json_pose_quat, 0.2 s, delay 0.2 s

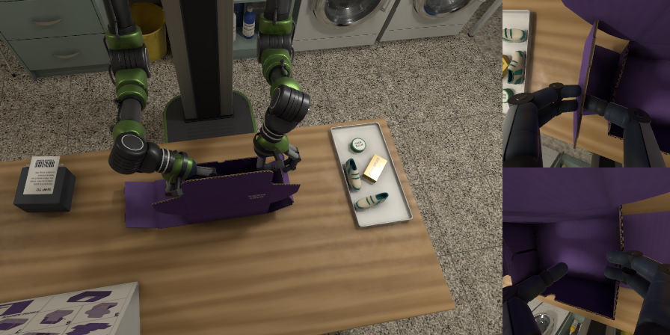R 603 -73 80, 20 35 -92, 6 -94 -34, 48, tips 0 -33 129, 12 34 131, -12 31 130. L 588 160 105, 27 28 -92, 8 -96 -27, 0, tips 0 1 126, 12 -14 129, -12 -17 130. Base. Camera 973 -38 1010, -41 12 -91, 16 98 6
{"right": {"position": [0.603, -0.073, 0.080], "rotation": [0.175, -0.979, -0.014, -0.105], "gripper": 0.048, "thumb": [0.000, -0.033, 0.129], "index": [0.012, 0.034, 0.131], "middle": [-0.012, 0.031, 0.130]}, "left": {"position": [0.588, 0.160, 0.105], "rotation": [0.140, -0.980, -0.021, -0.143], "gripper": 0.000, "thumb": [0.000, 0.001, 0.126], "index": [0.012, -0.014, 0.129], "middle": [-0.012, -0.017, 0.130]}, "base": [0.000, 0.000, 0.000]}

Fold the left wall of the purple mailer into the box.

{"right": {"position": [0.602, -0.073, 0.069], "rotation": [0.189, -0.977, -0.013, -0.098], "gripper": 0.053, "index": [0.012, 0.040, 0.134], "middle": [-0.012, 0.035, 0.132]}, "left": {"position": [0.590, 0.089, 0.117], "rotation": [0.247, -0.958, -0.041, -0.142], "thumb": [0.000, -0.009, 0.118], "index": [0.012, -0.006, 0.125], "middle": [-0.012, -0.003, 0.123]}}
